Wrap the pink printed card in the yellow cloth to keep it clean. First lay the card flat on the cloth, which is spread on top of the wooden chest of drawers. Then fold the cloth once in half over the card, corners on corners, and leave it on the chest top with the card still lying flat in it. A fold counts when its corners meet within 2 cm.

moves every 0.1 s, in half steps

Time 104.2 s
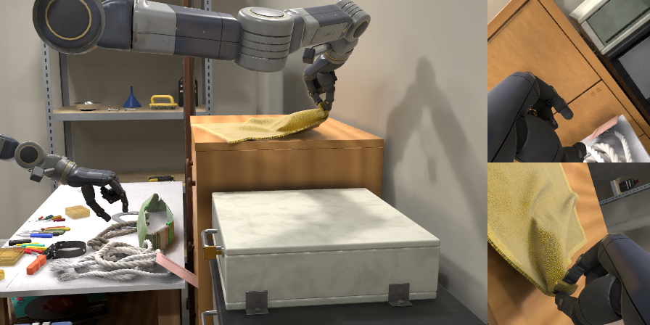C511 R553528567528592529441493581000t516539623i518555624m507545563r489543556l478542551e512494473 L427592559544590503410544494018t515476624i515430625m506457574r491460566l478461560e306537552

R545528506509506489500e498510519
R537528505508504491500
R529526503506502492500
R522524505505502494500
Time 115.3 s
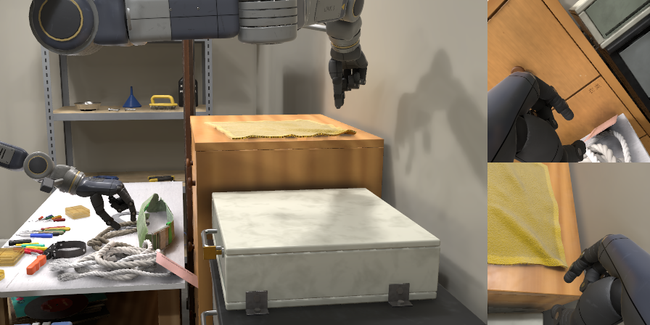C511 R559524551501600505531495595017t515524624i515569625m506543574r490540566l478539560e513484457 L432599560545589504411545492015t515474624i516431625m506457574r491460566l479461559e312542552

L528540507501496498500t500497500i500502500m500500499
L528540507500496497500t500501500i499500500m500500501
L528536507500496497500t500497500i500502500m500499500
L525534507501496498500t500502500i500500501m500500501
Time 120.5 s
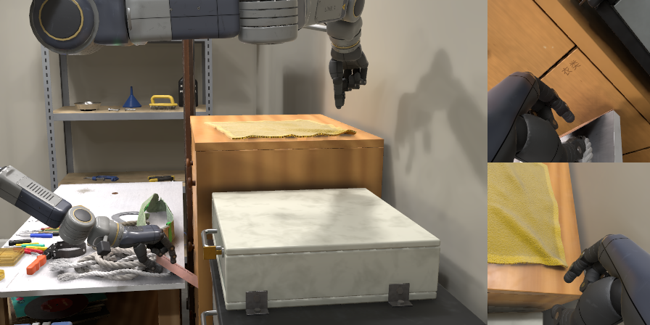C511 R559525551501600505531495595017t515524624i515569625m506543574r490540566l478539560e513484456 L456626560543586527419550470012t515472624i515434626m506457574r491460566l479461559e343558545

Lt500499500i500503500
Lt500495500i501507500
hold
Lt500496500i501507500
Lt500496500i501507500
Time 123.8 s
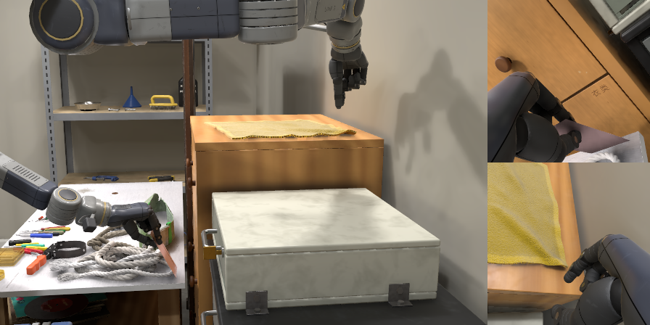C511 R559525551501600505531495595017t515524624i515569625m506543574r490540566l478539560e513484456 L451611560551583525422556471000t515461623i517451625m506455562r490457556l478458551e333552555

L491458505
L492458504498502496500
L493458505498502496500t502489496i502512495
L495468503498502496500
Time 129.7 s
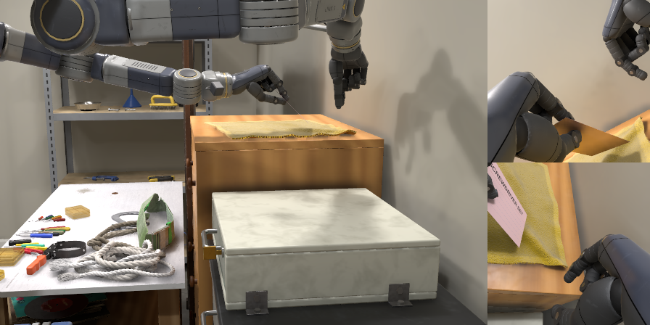C511 R559525551501600505531495595017t515524624i515569625m506543574r490540566l478539560e513484456 L528525576578559522443581484000t515461623i517451625m506455562r490457556l478458551e400503584

L496500502499496502500t503491497i502510496
L496502505497490503500t502494498i501507497
L495508506497488503500t502496499i500505498
L491514505499488504500t502497500i500504499m500500501r500500501
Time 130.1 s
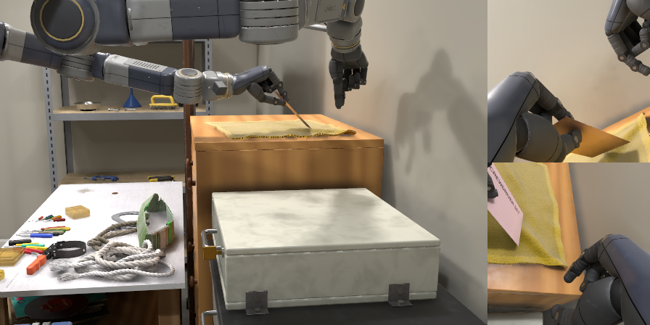C511 R559525551501600505531495595017t515524624i515569625m506543574r490540566l478539560e513484456 L528526577575561526443580480000t516461623i517450625m506455562r490457556l478458551e401502584

L484522500t502498500i501503499m500501502l501501501
L481526495t502499500m500501503r500501502l501501502
L479528494t501499499i500502499m500501503r500501502
L478528492m500500503r500501503l500501502
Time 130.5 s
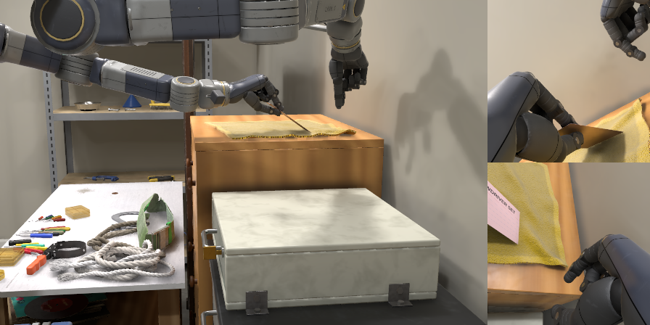C511 R559525551501600505531495595017t515524624i515569625m506543574r490540566l478539560e513484456 L525532577574562528442579478000t516464624i518452624m506456565r490458558l479459553e399506584

L478530492m500500503l500501502
L479530494i500499500r500500502e493514499
L485522496m500500502
L490516497r500500501l501500501
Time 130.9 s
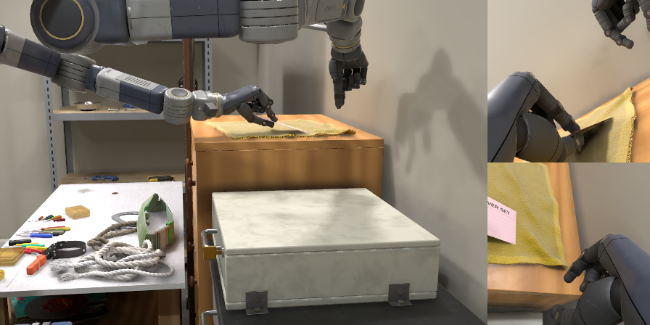C511 R559524551501600505531495595017t515524624i515569625m506543574r490540566l478539560e513484456 L522538575574561528443579478000t516465624i517452624m506456568r490458560l478460555e397509584

hold
L496504499i500499500r500501501
Ll500500501
L497500500t500497499m500500501
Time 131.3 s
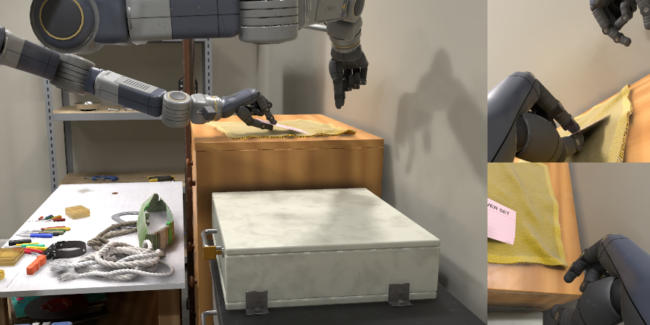C511 R559525550501600505531495595017t515524624i515569625m506543574r490540566l478539560e513484456 L521539575574561528443579478000t516465624i517451625m506456569r490459561l479460556e397510584

Lt500497500
L497500500
L497506500
L497510500
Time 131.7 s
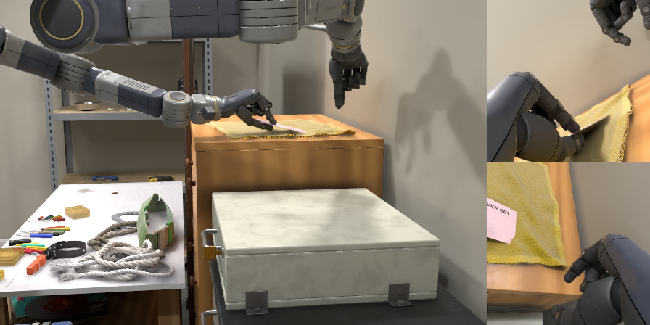C511 R559525551501600505531495595017t515524624i515569625m506543574r490540566l478539560e513484456 L521540575574561528443579478000t516465625i517451625m506456570r490459562l479460556e397510584

L497512500
L497512500
L498512499
L498514499t500493499i501505499
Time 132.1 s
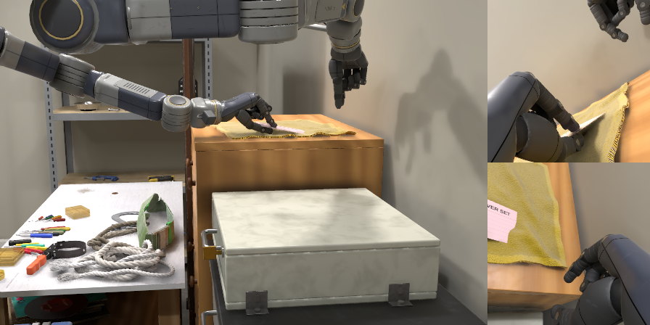C511 R559524550501600505531495595017t515524624i515569625m506543574r490540566l478539560e513484456 L521542575574561528443579478000t516465625i517449625m506456570r490459562l479460556e397512583

L499516502
L499496502
L500492500499500502500
hold
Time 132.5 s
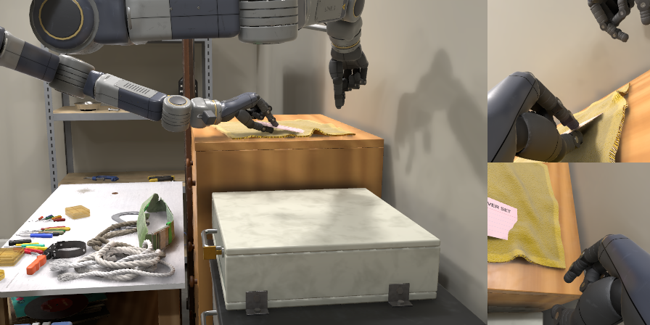C511 R559525551501600505531495595017t515524624i515569625m506543574r490540566l478539560e513484456 L521542575574561528443579478000t515462625i517446626m506456570r490459562l479460556e397512583

hold
hold
hold
L497494500
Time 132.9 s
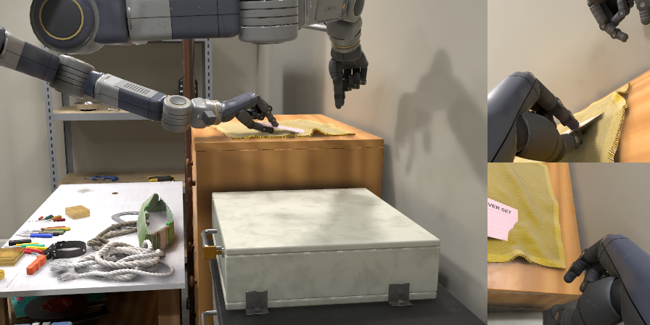C511 R559524550501600505531495595017t515524624i515569625m506543574r490540566l478539560e513484456 L521542575574561528443579478000t515462625i517446626m506456570r490459562l479460556e397512583

L497490500t500497499r500500501
L497490500t500499499i500505498m500501501l500500501
L494492501t500503500i499498500m500501503r500500502l500500502
L481496495t500505500i499491500m500500504r500500502
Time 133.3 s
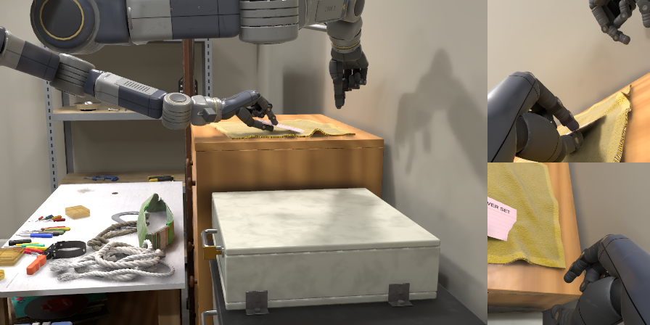C511 R559525551501600505531495595017t515524624i515569625m506543574r490540566l478539560e513484456 L521540575574561528443579478000t515464624i517447626m506457571r490459563l478460557e397511584

L468498492i499491499r500500502l500500502
L459498490r500500502
L454496490i499498500
L450496488l501501501e470500517
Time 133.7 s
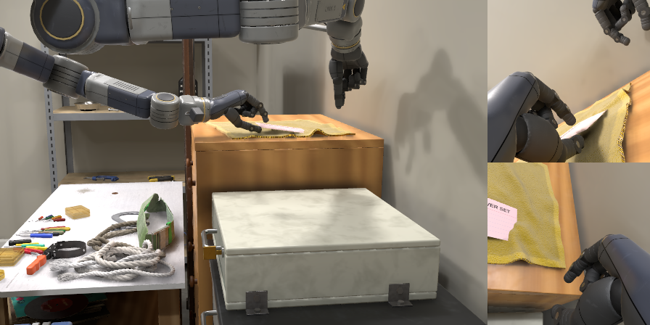C511 R559525551501600505531495595017t515524624i515569625m506543574r490540566l478539560e513484456 L513540573574561528443579478005t515467624i516438625m506456574r490459565l478460559e391512587

L453498488e475498515
L469498493
hold
hold
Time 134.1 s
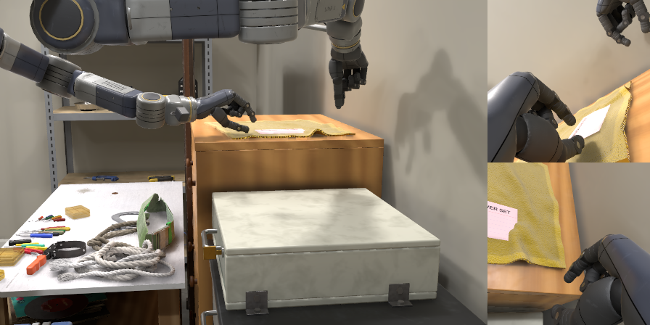C511 R559524551501600505531495595017t515524624i515569625m506543574r490540566l478539560e513484456 L507540572574561528443579478005t515468624i515439626m506456574r490459566l479461560e386512589

hold
R497504513497494495500
R499510530496488489500t500501500
R500518547494482482500t500505499i500496499m500500499r500500499l500501499
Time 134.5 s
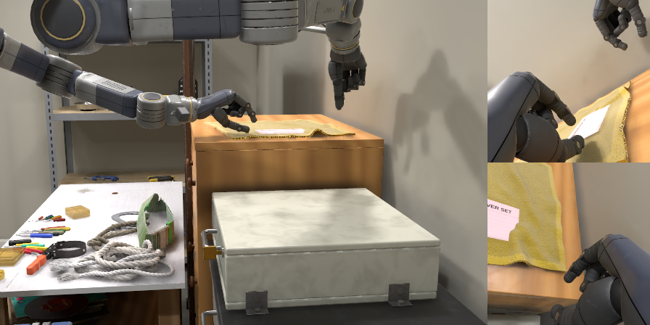C511 R559526554505600503527496596017t515524624i515569625m506543574r490540566l478539560e513484460 L507540571574561528443579478005t515468624i515439626m506456574r490459566l479461560e386512589

R503522557492476478500t500501500i500499500m500500501r499500500l500501500
R502526561493472476500t500504499i500496499m500501500l501500500
R503526562495472475500t500499501i500500501m500500501r500500501
R503524559496474473500t500504500i500497500m500500499r501500500e490510566 L497500497
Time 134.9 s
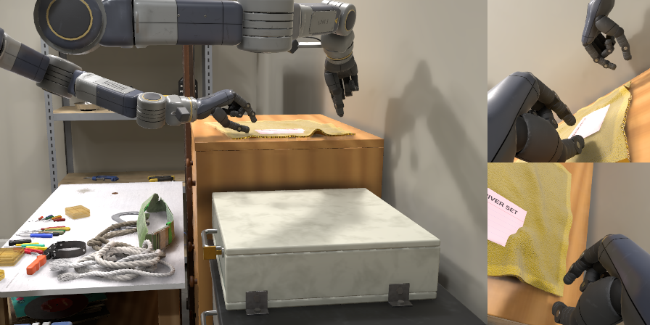C511 R562532567522598500506498600012t515528624i515566625m506544574r490540566l479539560e512487474 L507540572574561528443579478005t515468624i515439626m506456574r490459566l479461560e387512589

R501524558497474475500t500499501i500501501m500500501e485514563
R502528548501478477500e487520551 L496504499
R500532538500482482500m500500501r499500500 L497506500
R499532520500490490500 L498504499
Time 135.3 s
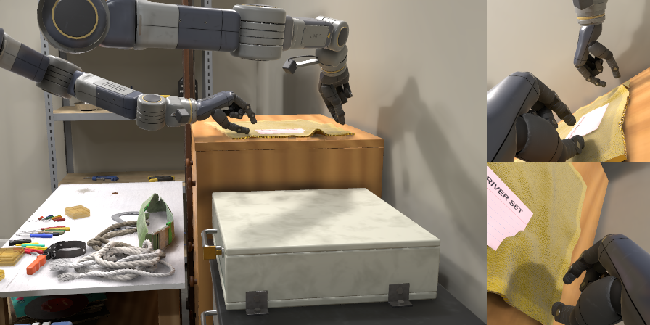C511 R563538578537593504489500599013t515527625i515567626m507543575r491540566l479539560e509490484 L507541572574561528443579478005t515468624i515439626m506456574r490459566l479461560e387513589

R498530506 L497504497
R498524499501500498500
R496514499 L497502500
R496506499 L497502500
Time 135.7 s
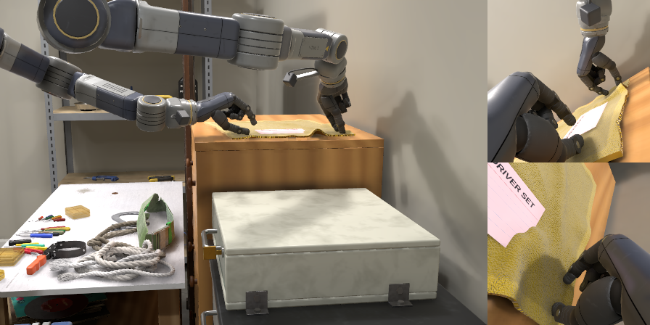C511 R564543579539592505488500599013t515527625i515567626m507543575r490540566l479539560e509494485 L507541571574561528443579478004t515466624i515439626m506456574r490459566l479461560e387513589

R500506500
R506504499t501499499 Lt500503501
R508504499
R511504499i499500500
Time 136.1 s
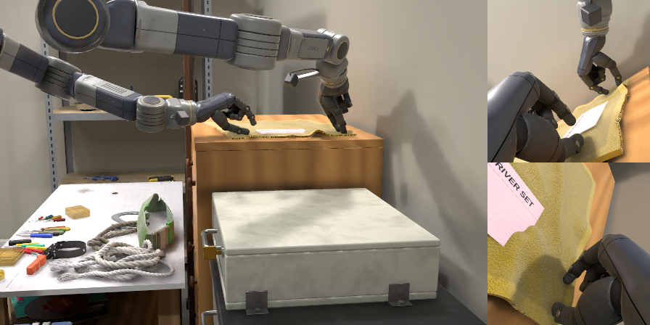C511 R565543580539592505487500599013t515527624i515567626m507543575r490540566l479539560e508494487 L507542571574561528443579478004t515466624i515439626m506456574r490459566l479461560e387513589

R511504499 Lt499504501
R511504499
R508504499t500499501i500501500 Lt499505501
R507504498
